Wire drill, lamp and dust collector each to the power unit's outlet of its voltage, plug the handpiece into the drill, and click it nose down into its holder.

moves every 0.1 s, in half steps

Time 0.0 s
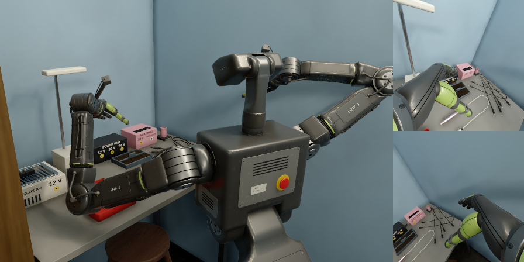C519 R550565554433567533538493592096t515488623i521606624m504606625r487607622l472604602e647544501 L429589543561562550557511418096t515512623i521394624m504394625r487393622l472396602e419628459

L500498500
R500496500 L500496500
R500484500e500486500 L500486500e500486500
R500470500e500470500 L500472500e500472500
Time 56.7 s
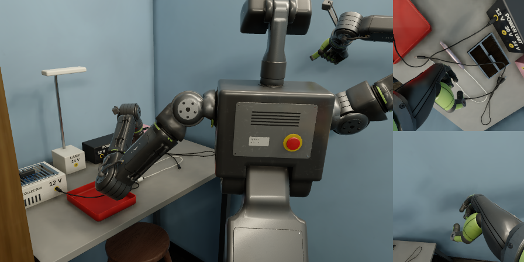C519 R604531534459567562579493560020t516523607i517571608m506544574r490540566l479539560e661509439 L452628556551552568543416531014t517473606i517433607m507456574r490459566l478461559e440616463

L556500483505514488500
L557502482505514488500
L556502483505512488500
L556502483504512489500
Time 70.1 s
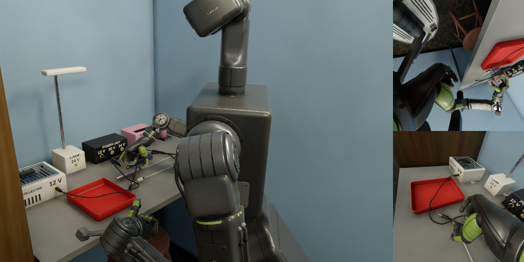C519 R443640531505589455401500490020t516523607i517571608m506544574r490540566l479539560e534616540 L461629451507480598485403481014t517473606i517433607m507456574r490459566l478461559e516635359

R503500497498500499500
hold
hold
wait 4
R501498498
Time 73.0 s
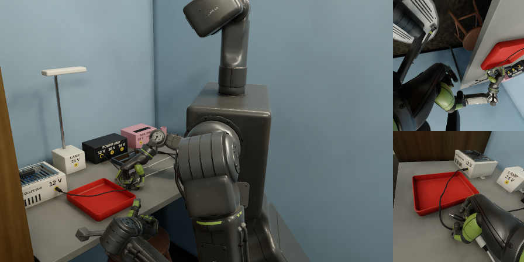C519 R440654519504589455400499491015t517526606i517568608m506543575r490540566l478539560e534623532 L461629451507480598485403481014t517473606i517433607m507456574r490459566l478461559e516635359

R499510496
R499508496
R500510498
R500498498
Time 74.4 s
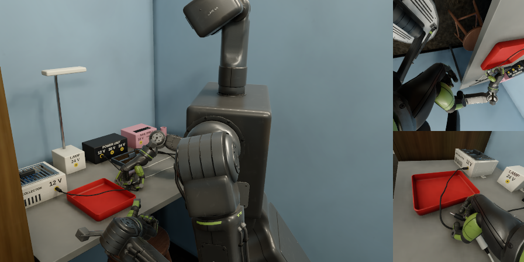C519 R440655519504589455400499491012t517528607i517565608m506543575r490540566l479539560e534623531 L461629451507480598485403481014t517473606i517433607m507456574r490459566l478461559e516635359

R500500498i500495500
Ri501495500
R500500498t500502500i501495500
Rt500503500i501495500
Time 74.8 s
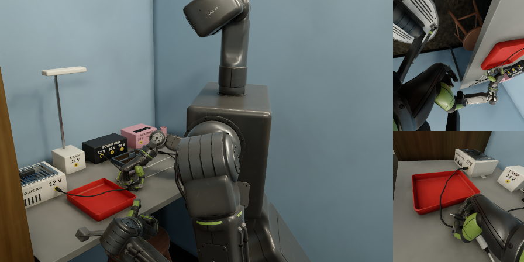C519 R440655519504589455400499491006t518530607i518559608m506543575r490540566l479539560e535623531 L461629451507480598485403481014t517473606i517433607m507456574r490459566l478461559e516635359

Rt500504500i501495500
Rt499504500i500495500
Rt499504499i500497500
Rt500505497i501495497m500500499r500500499l500500499
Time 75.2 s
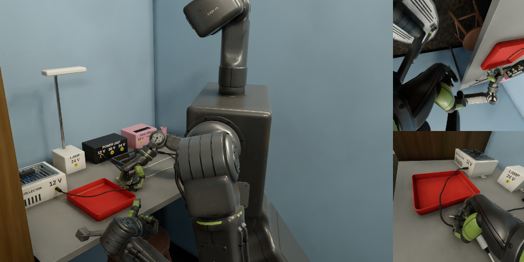C519 R440655519504589455400499491002t518533607i519556609m506543575r490540566l479539560e535623531 L461629451507480598485403481014t517473606i517433607m507456574r490459566l478461559e516635359

R500502498t501511494i502489494m500500497r500500497l500500497
Rt501516491i503485490l501500497
Ri503485490m500500497r500500497
Rt501516492m500500497r500500497l501501498
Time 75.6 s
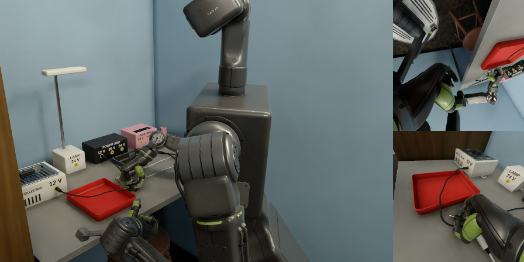C519 R440656519504589455400499491000t518534606i519554607m506544571r490540563l479539557e535623531 L461629451507480598485403481014t517473606i517433607m507456574r490459566l478461559e516635359

Ri503486491m500500497r500500497l501500498
R498502499t502516491m500500497r500500497l500500498
Ri503485491m500500497r500500497l500500498
hold
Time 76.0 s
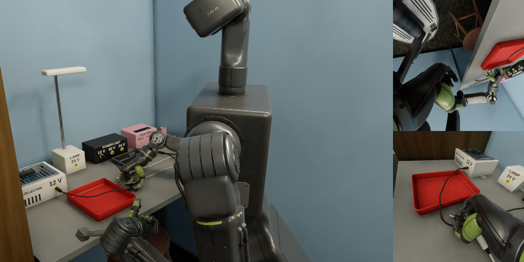C519 R440656519504589455400499491000t518534606i519555607m506544567r490540559l479540554e534623531 L461629451507480598485403481014t517473606i517433607m507456574r490459566l478461559e516635359

Rm500500497r500501497l500501498
hold
Rm500500497l500501498
Rm500501498r499501499
hold
R500498498t502521487i504481487r499502499l500501499
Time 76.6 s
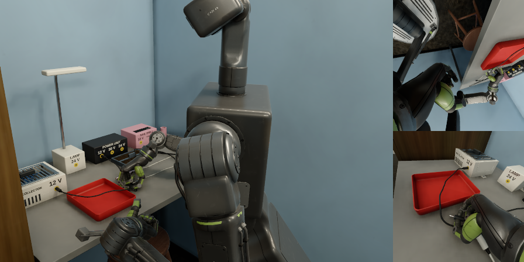C519 R440656519504589455400499491000t518534606i519554607m506544563r490541557l478541551e534623531 L461629451507480598485403481014t517473606i517433607m507456574r490459566l478461559e516635359

R500496498t502523486i504480486
R500490498t503523485i505480485
R500478498500500498500i505479485
R498468499
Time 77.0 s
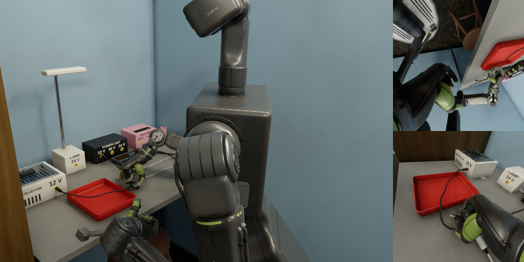C519 R440653519504589455400500491000t518535606i519554608m506545563r490543556l478542551e534622532 L461629451507480598485403481014t517473606i517433607m507456574r490459566l478461559e516635359

R498464499
R500466500
R500472500
R500482498
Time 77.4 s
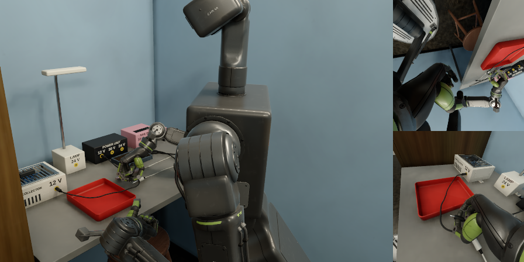C519 R440647519504589455400500491000t518535606i519554608m506545563r490543556l478542551e534621534 L461629451507480598485403481014t517473606i517433607m507456574r490459566l478461559e516635359

hold
R500496498
hold
hold
R498496499501502498500t503524484i505478484
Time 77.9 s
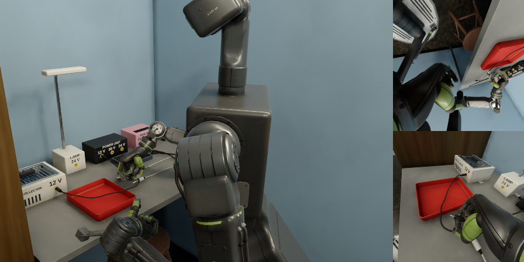C519 R440646519505589455400501491000t518535606i519554608m506545563r490543556l478542551e533621535 L461629451507480598485403481014t517473606i517433607m507456574r490459566l478461559e516635359

R494494499501506498500i505478483
R490492502501514496500
R486490503501520494500
R481486505502526491500
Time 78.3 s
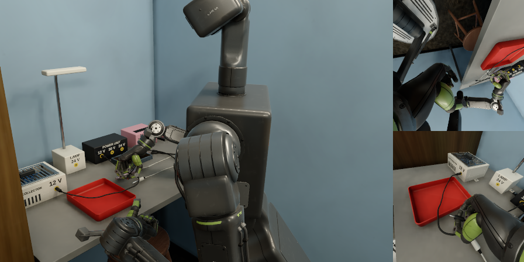C519 R438645520503589455400504500000t517535607i519554608m506545563r490543556l478542551e532621535 L461629451507480598485403481014t517473606i517433607m507456574r490459566l478461559e516635359

R479482507504530489500
R477482507502534489500
R475482506502536489500
R477484507501536487500
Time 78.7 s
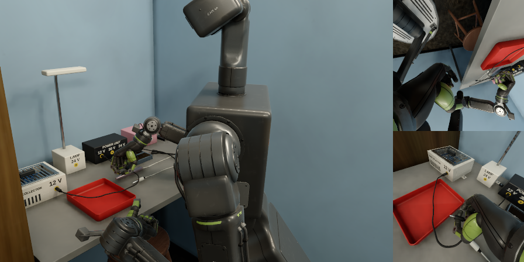C519 R432641522499590456405513529000t517535607i519554608m506545563r490543556l478542551e527621534 L461629451507480598485403481014t517473606i517433607m507456574r490459566l478461559e516635359

R477484507501534487500
R477486506499534488500
R477486506497536488500
R477486507497536486500
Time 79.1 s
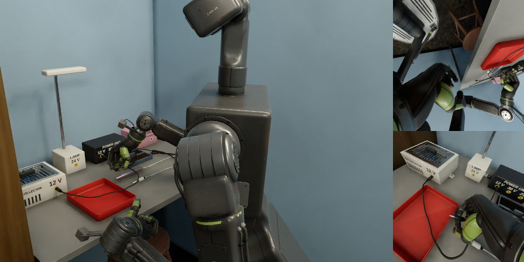C519 R428639524495590456416520550000t517535607i519554608m506545563r490543556l478542551e520622533 L461629451507480598485403481014t517473606i517433607m507456574r490459566l478461559e516635359

R479486507497536486500
R479488505497536488500
R479490505495534489500
R479490507495534489500
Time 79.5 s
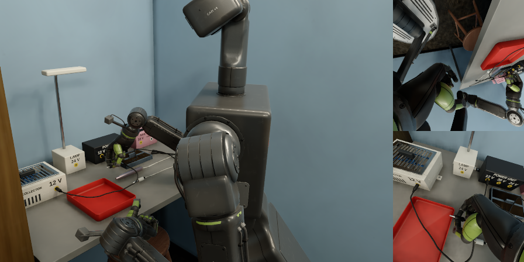C519 R422636526491589455437530572000t517535607i519554608m506545563r490543556l478542551e510623531 L461629451507480598485403481014t517473606i517433607m507456574r490459566l478461559e516635359

R481490505495534489500
R482492504494536491500
R482492504492536492500
R483494506492536492500
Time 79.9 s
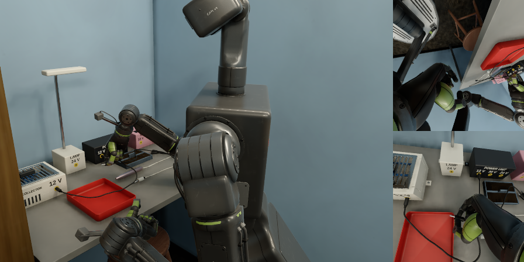C519 R418635527485587453461538584000t517535607i519554608m506545563r490543556l478542551e502622528 L461629451507480598485403481014t517473606i517433607m507456574r490459566l478461559e516635359

R482494504492536492500
R482496504492534492500
R482496504490534492500
R484496504490536494500
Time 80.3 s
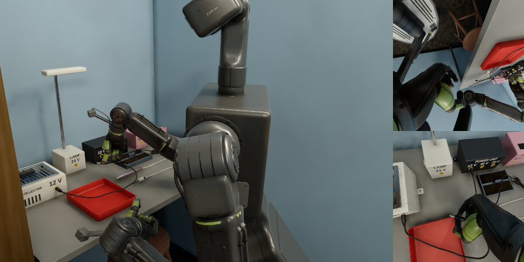C519 R414635529477585452487546588000t517535607i519554608m506545563r490543556l478542551e494622524 L461629451507480598485403481014t517473606i517433607m507456574r490459566l478461559e516635359

R484496504490536494500
R486498501488534495500
R486500501489536496500
R486500503489536496500
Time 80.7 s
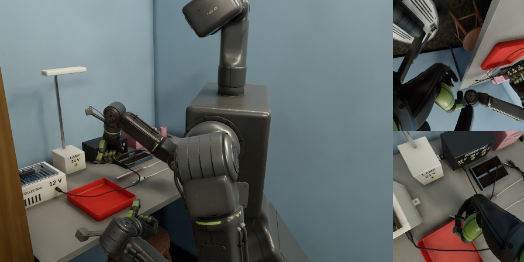C519 R410635530467582453512553584000t517535607i519554608m506545563r490543556l478542551e488621519 L461629451507480598485403481014t517473606i517433607m507456574r490459566l478461559e516635359

R486500503489536498500
R488502501487536499500
R490502500487536499500
R488502501488536501500e487498487
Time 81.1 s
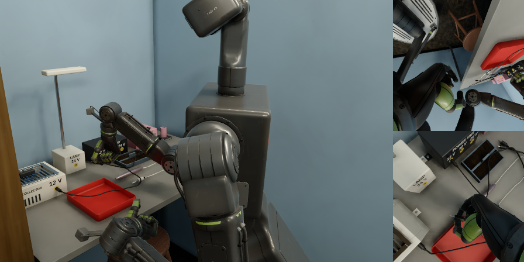C519 R406635530455578456534560572000t517535607i519554608m506545563r490543556l478542551e483621514 L461629451507480598485403481014t517473606i517433607m507456574r490459566l478461559e516635359

R488504501488536501500
R490506500488534501500
R490508500490532502500e493500489
R486514503492528502500e500498502
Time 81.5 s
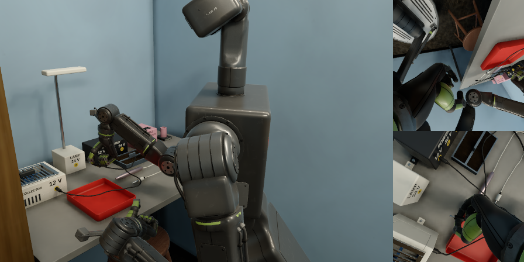C519 R403637531443574463549566556000t517535607i519554608m506545563r490543556l478542551e481620512 L461629451507480598485403481014t517473606i517433607m507456574r490459566l478461559e516635359

R487520505492524502500e500498502
R487520507495518503500
R489520507496510501500e501500504
R491516506498506500500e503498512
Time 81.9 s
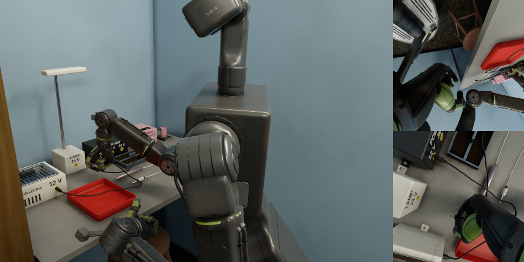C519 R400642533439572467555569548000t517535607i519554608m506545563r490543556l478542551e481620512 L461629451507480598485403481014t517473606i517433607m507456574r490459566l478461559e516635359

R493512506e503498514
Re504498507
hold
hold
hold
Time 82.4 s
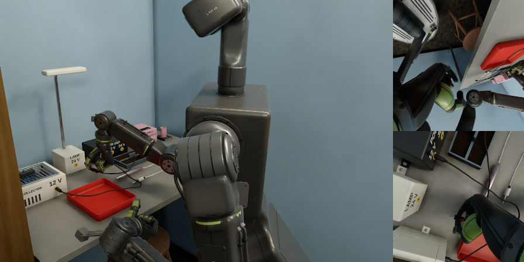C519 R399644534438572468555569547000t517535607i519554608m506545563r490543556l478542551e481620514 L461629451507480598485403481014t517473606i517433607m507456574r490459566l478461559e516635359

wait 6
R503496497
hold
R502498500
hold
hold
